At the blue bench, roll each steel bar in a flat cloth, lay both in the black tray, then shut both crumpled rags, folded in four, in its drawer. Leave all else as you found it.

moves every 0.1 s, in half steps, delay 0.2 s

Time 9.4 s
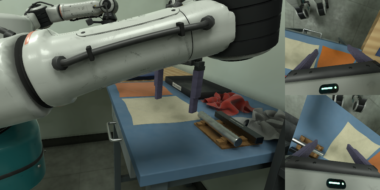C518 R524554381500600500438500578128e525499306 L465545453500600500437500578128e391490460

hold
R500496500 L500496500
R500484500e500482500 L500482500e500482500
R500466500e500464500 L500466500e500464500
R500452500e500456500 L500454500e500456500
R500446500e498454501 L500448500e502454499
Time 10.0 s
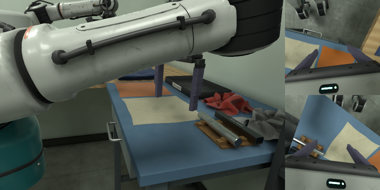C518 R524550381500600500438500578128e525495307 L465541453500600500437500578128e391486460

R500450500e498454501 L500450500e502454499
R500456500e500456500 L500456500e500456500
R500460500e500458500 L500458500e500458500
R500460500e500460500 L500460500e500460500
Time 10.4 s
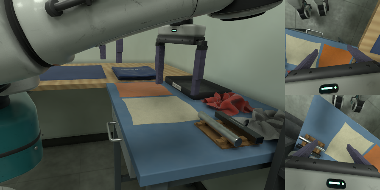C518 R524539381500600500438500578128e525485307 L465530453500600500438500578128e391476459

R500464500e500462500 L500464500e500462500
R500476500e502468499 L500474500e499466503
hold
R500500500
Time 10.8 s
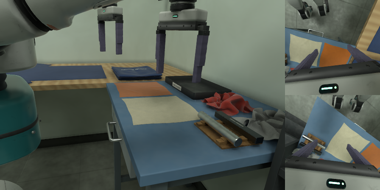C518 R524532381500600500438500578128e525476307 L465523453500600500438500578128e391468460

hold
hold
hold
B500500501
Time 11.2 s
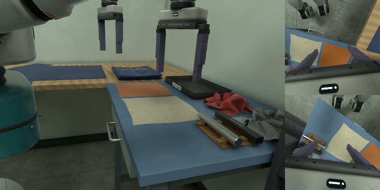C518 R524532381500600500438500578128e525476307 L465523453500600500437500578128e391467460

B500500507
B500500517
B500500528
L498500501 B500500537
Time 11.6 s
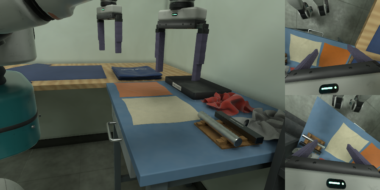C518 R523532383500600500436500577128e526476309 L462523455500600500436500577128e388467459

R499500503 L498500501 B500500547
L498500501 B500500555
B500500563
B500500568
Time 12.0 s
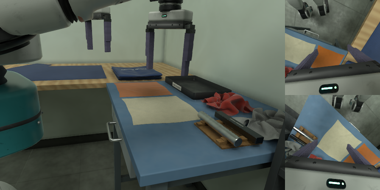C518 R515532399500600500426500567128e528476327 L445523462500600500426500567128e371467456

L497500499 B500500573
B500500577
R498498501 B500500579
B500500580
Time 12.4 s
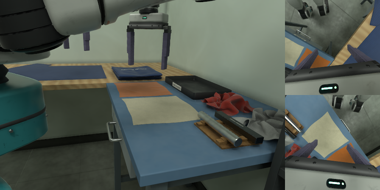C518 R495532425500600500412500547128e527476354 L411523468500600500412500547128e344467446

B500500579
B500500576
B500500572
B500500567
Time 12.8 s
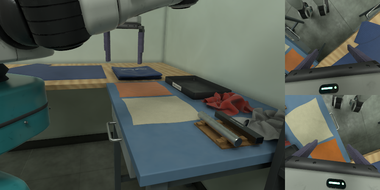C518 R474532442500600500404500528128e519476383 L384523466501600500404501527128e320467428

B500500561
R502500499 B500500554
L503500501 B500500545
B500500535
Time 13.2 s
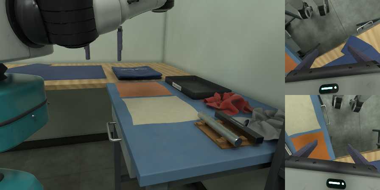C518 R453532453500600500400500509128e508476403 L359523460501600500400501509128e304467411

B500500525
R502500499 B500500515
R504500499 L503500501 B501500506
R503500501 B508500501
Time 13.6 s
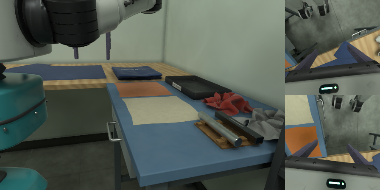C518 R443532457500600500400500501128e502476411 L349523456501600500400501500128e298467402

L501500502 B520500500
B532500500
B543500501
B552500501
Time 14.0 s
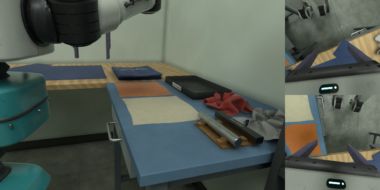C518 R443532464500600500400500501128e502476419 L349523464500600500400500500128e298467410

B558500501
B562500501
B564500501
B564500501
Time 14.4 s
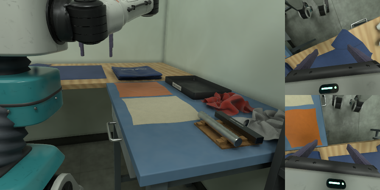C518 R443532489500600500400500500128e502476444 L349523488500600500400500500128e298467434

B560500501
B554500501
B546500501
B537500500
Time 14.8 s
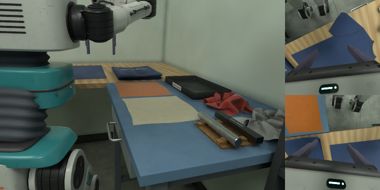C518 R443532516500600500400500500128e502476471 L349523515500600500400500500128e298467460

B526500500
B513500500
B503500499
B499500493
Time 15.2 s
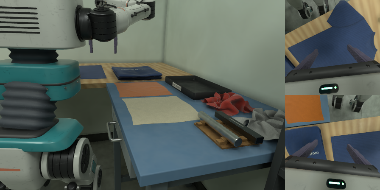C518 R443532528500600500400500500128e502476483 L349523527500600499400500500128e298467473

B500500485
B500500476
R503502501 L501500502 B501500468
B501500461
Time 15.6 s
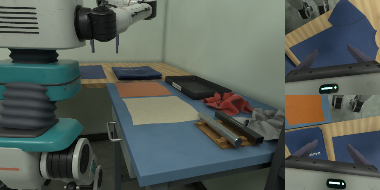C518 R448532526500600500400500504128e505476478 L354523529500600500400500504128e301467477

L503500501 B501500454
B500500447
R502500499 B500500441
B500500435
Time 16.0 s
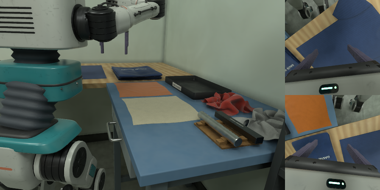C518 R464532519500600500402500518128e514476464 L371523535500600500402500517128e312467490

B500500430
L503500501 B500500427
B500500424
B500500420
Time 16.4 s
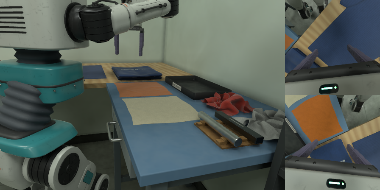C518 R486532504500600500407500538128e524476440 L399523539500600500407500537128e332467508

B500500418
B500500418
B500500418
B500500418
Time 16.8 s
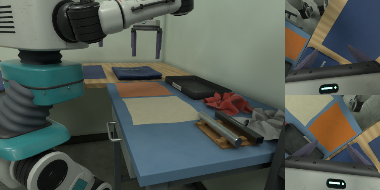C518 R508532481500600500419500559128e529476409 L432523536500600500419500559128e359467523

B500500419
B500500421
B500500425
B500500429
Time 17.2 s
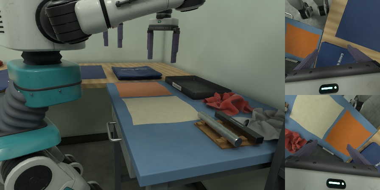C518 R525532450500600500439500579128e526476379 L467523523500600500438500579128e389467530

B500500433
B500500438
L498500501 B500500444
B500500450
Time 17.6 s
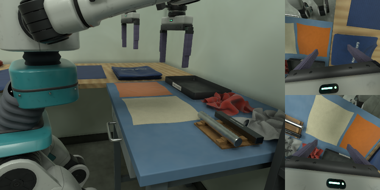C518 R531532428500600500454500589128e518476354 L487523510500600500453500588128e415467530

B500500457
B500500465
B500500473
R499500503 L498500501 B500500480
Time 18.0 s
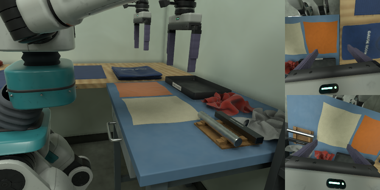C518 R533532411500600500466500594128e510476340 L500523499500600500465500594128e432467528

B500500488
R499500503 L498500501
hold
hold
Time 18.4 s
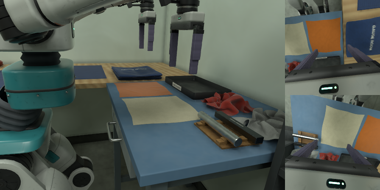C518 R533532406500600500470500595128e508476336 L503523495500600500469500595128e436467527

hold
R504502492500508500497
R507504486500516500492
R508506480500522500500
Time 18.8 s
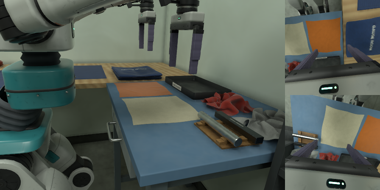C518 R533532405500600500473500596126e508476336 L503523495500600500469500595128e436467527

R510506476500524500494
R512504475500526500500
R512504475500528500494
R514506471500530500500
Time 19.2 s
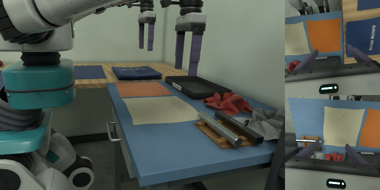C518 R535533400500600500492500600108e507477332 L503523495500600500469500595128e436467527

R515506468500532500493
R516508467500536500500
R516508467500536500493
R515508466500536500500
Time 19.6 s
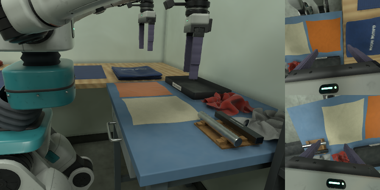C518 R538535394500600500514500599101e506478327 L503523495500600500469500595128e436467527

R515506466500536500493
R517508464500538500500
R517508464500538500492
R517508464500538500500e492500481
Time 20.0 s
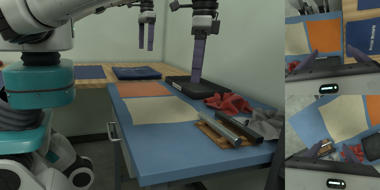C518 R542536387500600500541500591087e504479322 L503523495500600500469500595128e436467527

R515508466498536501494e490498482
R516510467500536500500e492498484
R516510467500536500494e493504483
R515510468500534500500
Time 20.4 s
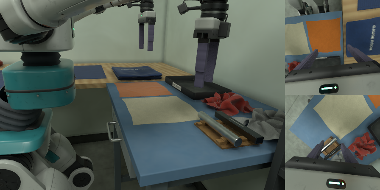C518 R545538379500600500565500576073e502480318 L503523495500600500469500595128e436468527

R513510472500532500495
R514512474499530498500
R512512475499528498496
R510512476500526500500
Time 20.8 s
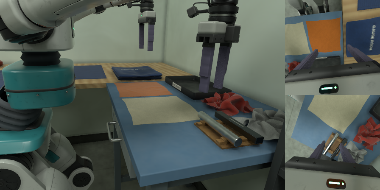C518 R548541373500600500582500558062e501481315 L503523495500600500469500595128e436467527

R508512480500524500500
R507512486500520500500
R507514488500516500497
R507516488500514500500
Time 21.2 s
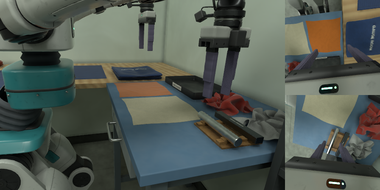C518 R550544368500600500591500541055e500482313 L503523495500600500469500595128e436467527

R505520489500512500500
R503524493500512500500
R503526493500512500500
R504526495500510500500
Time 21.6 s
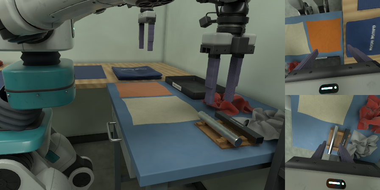C518 R551548366500600500594500533055e500484311 L503523495500600500469500595128e436467527

R502526496500508500497
R502522496500506500500
R502516496500504500500
R501510497
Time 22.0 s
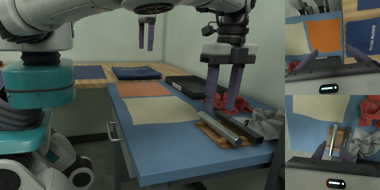C518 R552553365500600500596500527055e500486311 L503523495500600500469500595128e436467527

R499504498500502500500
hold
hold
hold
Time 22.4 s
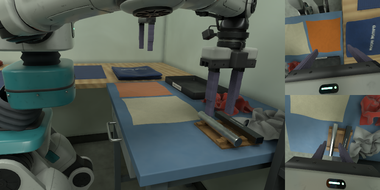C518 R552554365500600500597500525052e500487311 L503523495500600500469500595128e436467527

hold
R500510500
R500520500500500500496
R500528500
R501532502500502500494
R498534501
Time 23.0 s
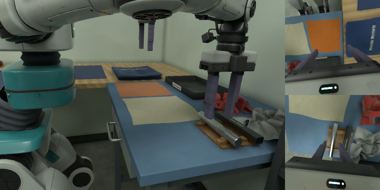C518 R552559365500600500597500525048e500488311 L503523495500600500469500595128e436467527

R498532501
R500526500e500502500
R500520500
R500510500
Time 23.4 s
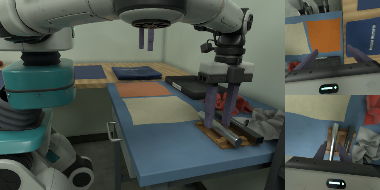C518 R552565365499600500597500524046e500490311 L503523495500600500469500595128e436467527

R500504500500500500497
R500502500500500500497
hold
R500500500500500500497
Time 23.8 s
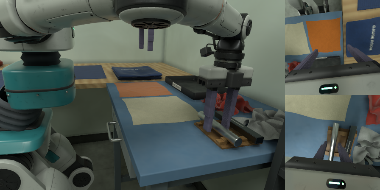C518 R552566365500600500597500524046e501490311 L503523495500600500469500595128e436467527

hold
hold
R500500500500500500460
R500500500500500500460
R498500501500500500477
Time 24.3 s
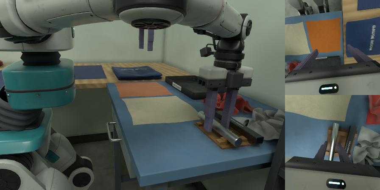C518 R552566365500600500597500524023e501490311 L503523495500600500469500595128e436467527

hold
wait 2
R498492501 L496500505500494500500
R497482502 L491502511500488500495
R498470504 L488502518497484499500
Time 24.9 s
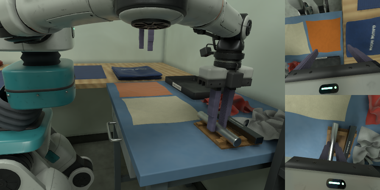C518 R552566365500600500597500524023e501490311 L503523495500600500469500595128e436467527

R498462504 L486502519497482499491
R498460504 L485504520497480499500
R498462504 L485504520497478499487
R496470505 L484504523498478501500
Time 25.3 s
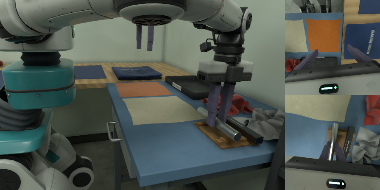C518 R551561366500600500597500524023e500488311 L500523498500600498457502590119e432469530

R496476508 L482504524498478501495
R492484513 L481504525497478499500
R486488519 L478504525497476499494
R481490529 L476506528496476501500
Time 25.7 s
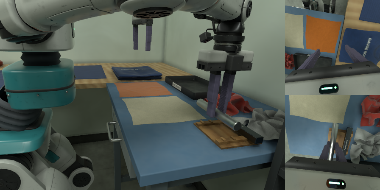C518 R550556367500600500597500524023e500487311 L497524503501600497442503582110e427470533

R475488538 L474508532496474501493
R469488550 L470510535496472501500
R463490559 L469510536496472501493
R460492566e513486530 L468510538496472501500e457512515
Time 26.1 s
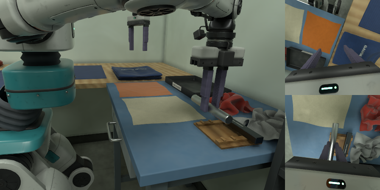C518 R546554374500600500597500524023e502486314 L492526510502600494428506569097e419473537

R456492571502498499500e513484534 L466512540494472502493e456512513
R452492576e515486540 L465510538494472502500
R449492578 L464512536495472503493
R451492581 L466512535495472503500
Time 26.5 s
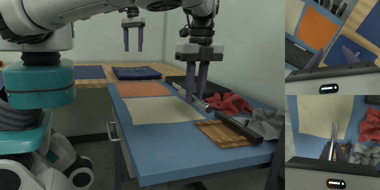C518 R537553389501600500597499525023e505483322 L485528518503599490415508552083e410477540

R449492582502500499500 L467512534495472503493
R449494582 L470512530497472502500
R451494581 L470512527497474502495
R453494577500498500500 L472510523495478503500
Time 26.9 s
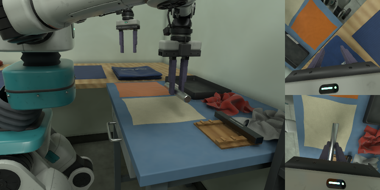C518 R526552406501600501597499525023e509481335 L478531526503599487406507532069e401481542

R454494575 L476510518495478503496
R458496570502500499500e501488567 L480510513497480502500
R462496565 L483510507497482502497
R466496561502500499500 L485508503497484502500
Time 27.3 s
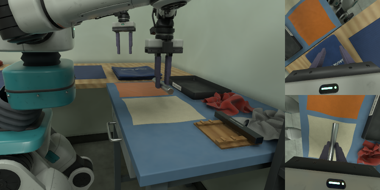C518 R516552423501600500597499525023e510480350 L472533530504599484401506514060e396485543

R468498560 L488508501498486501497
R466502561501500497500 L488508501498488501500
R465504562 L487506499498488501500
R466506564 L489506498497488502500
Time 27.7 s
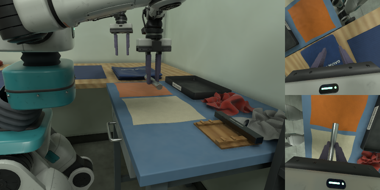C518 R508552438503600500597497525023e509479363 L469535531505598482400505502054e392487543

R466508564 L490506499497488502495
R466508561502500499500 L490508499499488503500
R466510561 L490508499499488503500
R470512559 L492506498498490501500
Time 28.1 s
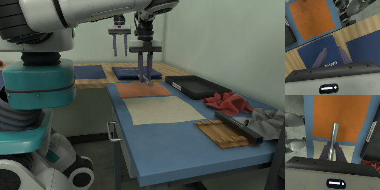C518 R500555452503600500597497525023e506481378 L466537531505598481400503492049e390488543

R470514556502500499500 L492506498498490501496
R473512550 L492506498498490501500
R475512546 L492506498498492501500
R479512541502498499500 L493506500498492501500
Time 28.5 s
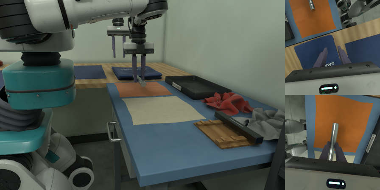C518 R494558463504600501597496525023e501483390 L465538531505598481401502485045e388490543

R482512534 L493506500498492501500
R488512525502500499500 L493506497498494501500
R493512519 L493506497499496503500
R496512512 L495506496501496502500
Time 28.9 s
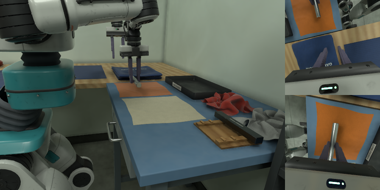C518 R490562472504600501597495525023e497486397 L463540530505598480402501479045e386491543

R497512507 L496508493500496500500
R496512505 L496506491500496500500
R499512506 L498506489
R498510504 L499506491500498500500
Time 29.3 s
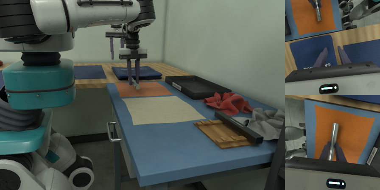C518 R489565474504600501597495525023e495488399 L462541529505598480403500476045e385492543

R499506503 L500504493498498501500
R498502501 L499502496
hold
hold
